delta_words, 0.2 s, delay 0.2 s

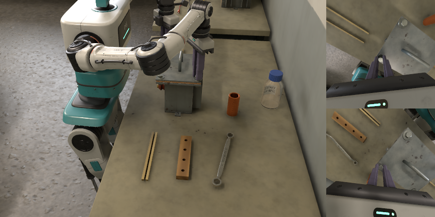R 130 694 1172, 0 100 0, -40 0 92, 16. L 12 693 1386, 0 100 -1, 54 -1 -84, 16. Base. Camera 1784, 0 59 81, 100 0 0

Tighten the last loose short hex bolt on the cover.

R near 1 cw 52 close 16 L left 1 tipaway 1 cw 51 close 16 B500500500
